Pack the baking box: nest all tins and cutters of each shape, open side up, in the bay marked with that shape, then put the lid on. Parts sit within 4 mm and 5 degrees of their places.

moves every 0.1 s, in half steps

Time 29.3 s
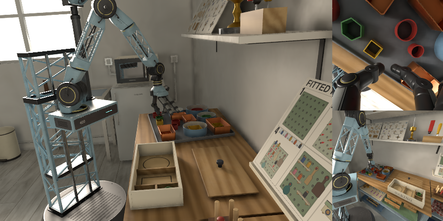C517 R484624637504600495571494430012t500481676i530624657m500517678r470624657e422464598

R500508596506512504500e546526499
R498518594506512504500e556534497
R497528582506510504500e558538499
R498534568506508502500e560540496
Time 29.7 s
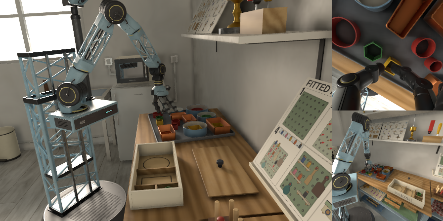C517 R483628655500600498566498425012t500481676i530624657m500517678r470624657e432470599

R499528546504506502500e547534493
R501514522e524518493
Re504504494
hold
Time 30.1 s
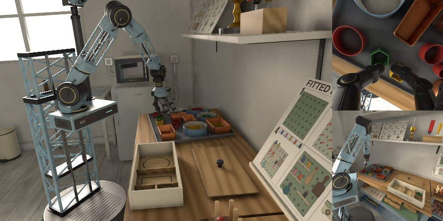C517 R483631660500600499564499423012t500481676i530624657m500517678r470624657e439475598

hold
hold
R500516498502500498500
R502532496e522516495
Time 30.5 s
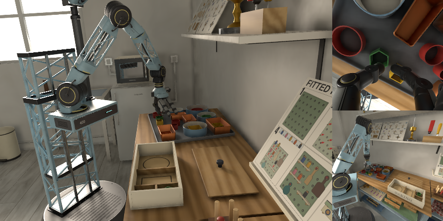C517 R483633660500600500564500423012t500481676i530624657m500517678r470624657e439475598

R502536496e526520496
R504528498e520516499
R500522500500500498500e516512501
R500520500e516512497
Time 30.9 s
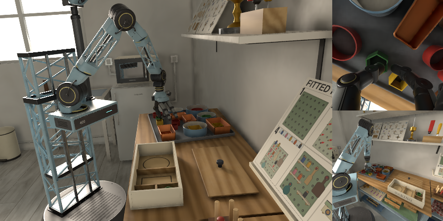C517 R483639659501600500564500423012t500481676i530624657m500517678r470624657e444479598

R500514498
hold
hold
hold
hold
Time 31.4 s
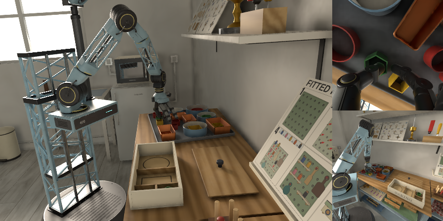C517 R483640659501600500564499423012t500481676i530624657m500517678r470624657e445480598

Rt500501500m500499500
Rt500504500m500496500
hold
Rt500504500m500496500
Rt500504500m500495500
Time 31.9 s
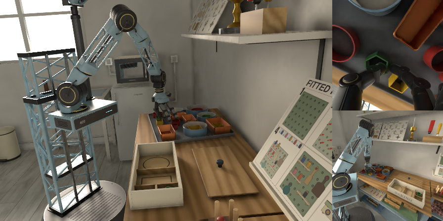C517 R483640659501600500564499423004t500485676i530624657m500512678r470624657e445480598

Rt500504500
Rt500504500m500495500
Rt500501500m500497499
Rt500505498i500496504m500491496r500496504
Rt500509495i500493506m500485492r500493506
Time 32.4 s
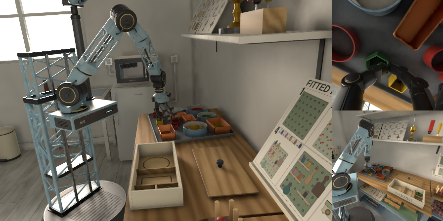C517 R483640659501600500564499423000t500487676i530624658m500510678r470624657e445480598

R500496500t500510495i500493506m500484492r500493506
R500480500t500511495i500492506m500483492r500492506
R500460498i500492506r500492506
R499442490500502500500i500492506r500492506
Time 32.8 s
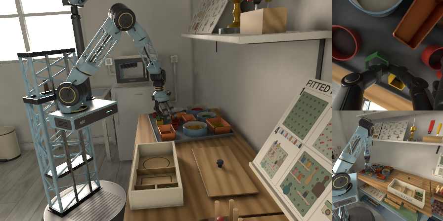C517 R483636659501600500564499423000t500488675i530614665m500509677r470614665e443478597

R499436478500504500500i500492505r500492505
R499448450498508498500i500492505r500492505e452466465
R499468422496512498500i500492505r500493504
R500484406496516498500i500492504r500493504
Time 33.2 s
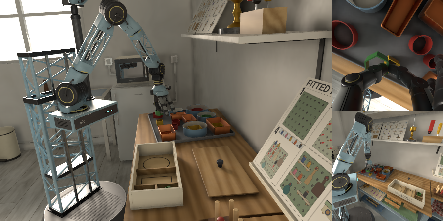C517 R484626650503600499560497420000t500488675i530604672m500509677r470605672e433470590

R502490402496516498500
R500494402494516498500r500495502
R500494402494516498500i500496502
R500494402494516500500r500497501e468486472
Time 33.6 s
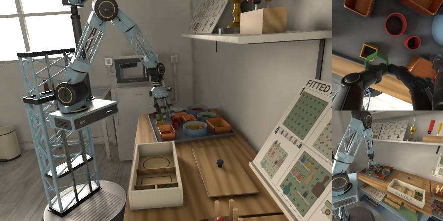C517 R484624630504600496550494414000t500488675i530598675m500509677r470598675e425466585

R502492400494516498500r500497501e470488470
R500494400494516498500
R500492402494516498500
R502492402494516498500
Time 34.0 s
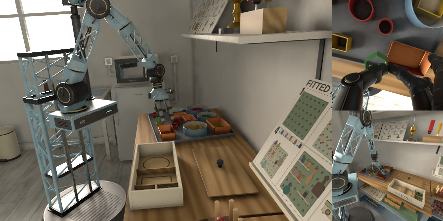C517 R485623610505600492540491409000t500489675i530595676m500509677r470595676e419463579

R502494402494516500500
R500494402492516500500
R500492402492516498500
R500492402494516498500e479496477
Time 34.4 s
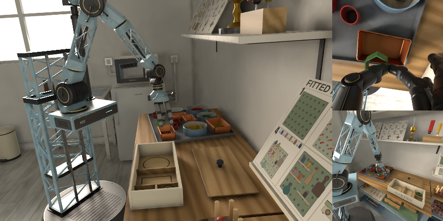C517 R485621589505599487529486405000t500489675i530595676m500509677r470595676e414462576

R500492402494516500500e484500473
R502494402494516500500e487500477
R502492404492516498500e489500481
R502492402492516498500e491500481
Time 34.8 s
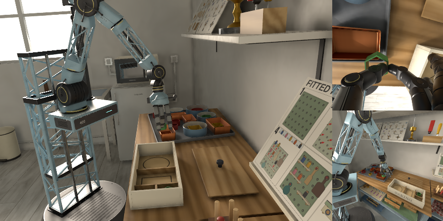C517 R486620569504599483518483403000t500489675i530595676m500509677r470595676e411462570

R500492402494516500500
R500494402494516500500
R502492402494516500500
R502494402492516500500
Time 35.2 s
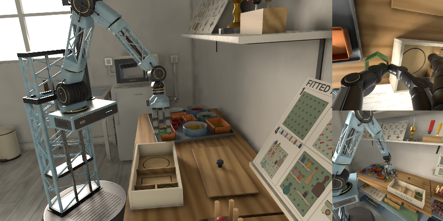C517 R487619549502598479507479402000t500489675i530595676m500509677r470595676e410462565

R502494402492516500500
R502492402492516500500
R502492402494516500500e502512468
R500492402494516502500e504514464
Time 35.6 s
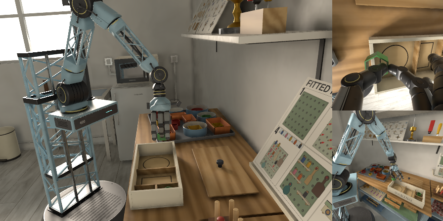C517 R487617529500597475496475403000t500489675i530595676m500509677r470595676e411464560

R500494402494516502500e506516466
R502492402492516500500e508516472
R502494404492516500500
R502492402494516502500
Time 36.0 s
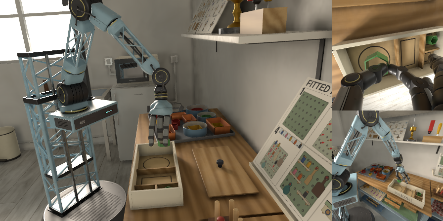C517 R488616508496596472485471405000t500489675i530595676m500509677r470595676e412468553

R502492402494516502500
R502494402494516502500
R502494402492516502500
R502494402494516502500e512526463
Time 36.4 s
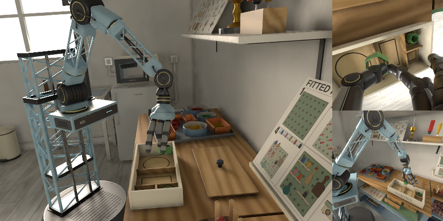C517 R488614488491595469475468409000t500489675i530595676m500509677r470595676e416473546

R502492402494514502500e512528461
R500492402494514502500e514530461
R502494402492516502500e518532463
R504502406492516502500
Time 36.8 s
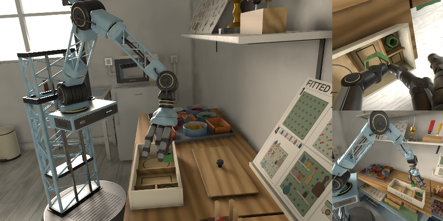C517 R489613468486593467465464413000t500489675i530595676m500509677r470595676e418479538

R501512408494514502500
R501520422496512502500
R502522438496510500500
R500516464496506500500
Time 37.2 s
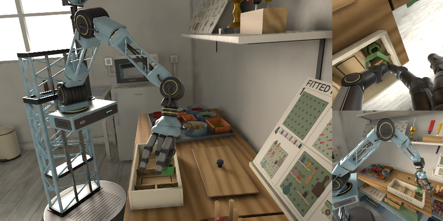C517 R490616452482592466458462418000t500489675i530595676m500509677r470595676e423487530

hold
hold
hold
R502522500
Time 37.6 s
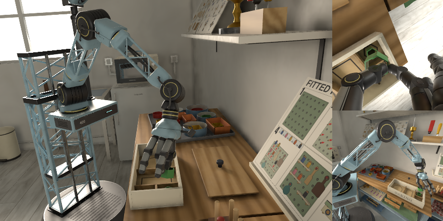C517 R490617450482592465457461419000t500489675i530595676m500509677r470595676e424488530

R504542500
R504560500e519528483
R502562500e519528483
R498558500e517528485
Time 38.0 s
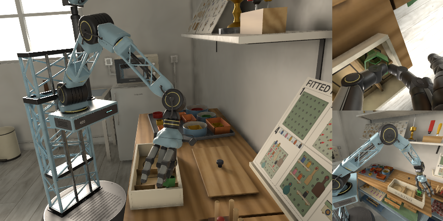C517 R490628450482592465457461419000t500489675i530595676m500509677r470595676e428493527

R500550500e517524489
R500536502e512518493
R500524500e508512494
R500512500e504506496
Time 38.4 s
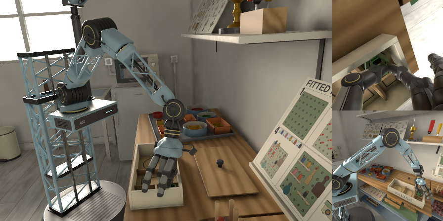C517 R490636450482592465457461419000t500489675i530595676m500509677r470595676e431497525

hold
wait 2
R500500500t500505498m500492497
Rt500501500m500499500
Rt500499500m500501500
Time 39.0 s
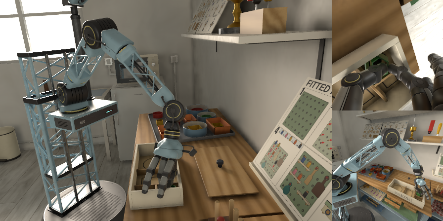C517 R490636450482592465457461419000t500488675i530595676m500510678r470595676e431497525

hold
Rt500499499m500500499
Rt500499499m500501499
Rt500495500m500504500
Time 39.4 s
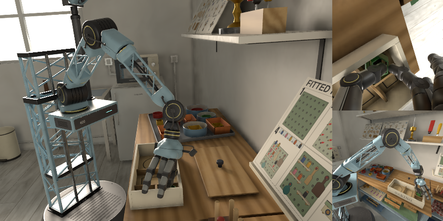C517 R490636450482592465457461419002t500486675i530595676m500511677r470595676e431497525

Rt500495500m500505500
Rt500497500
Rm500504500
R500494500t500501500
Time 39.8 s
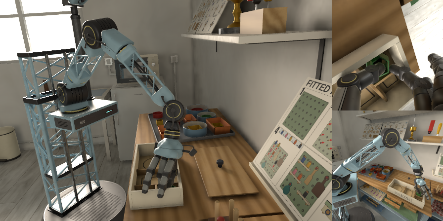C517 R490636450482592465457461419008t500482675i530595676m500513677r470595676e431497525

R500484500m500504501
R500472500i500502499r500502499
R500462500t500499501i500515492m500501501r500514492
R500464500i500520488r500520489
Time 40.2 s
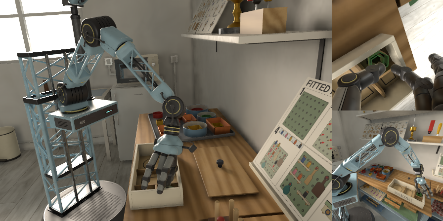C517 R490631450482592465457460419011t500483675i530599674m500517678r470599674e429495527

R500480500i500520487m500499500r500518489
Rt500499500i500515489r500513491
Ri500510492r500510492
Ri500506495r500508494
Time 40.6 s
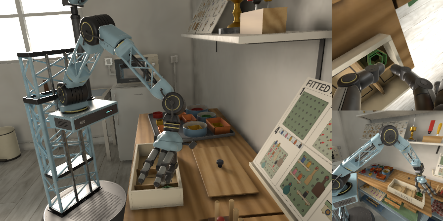C517 R490629450482592465457461419012t500482676i530621660m500517678r470619661e428494527

R500486502r500505496
R502462504500498500500
R507448522500490500500
R517456551500476500500r500502498e478458531
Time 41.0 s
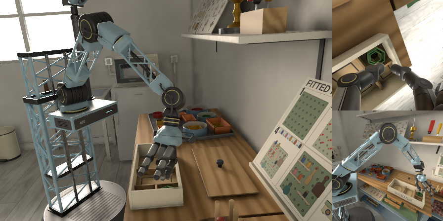C517 R491623452483592464459461418012t500482676i530624657m500516678r470622659e426490530

R526476576500466502500e482458537
R531492590500460502500e488462539
R533502592500458500500e492468540
R533504594500458500500e492470538
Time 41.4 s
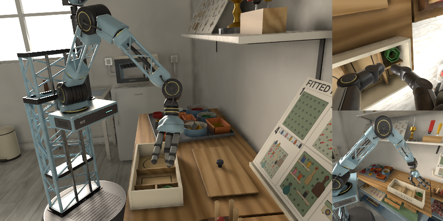C517 R497620469493592461483460410012t500481676i530624657m500516678r470622659e423482538

R531504594500458500500
R533502594500458500500
R533504592502458500500
R533504592502458500500
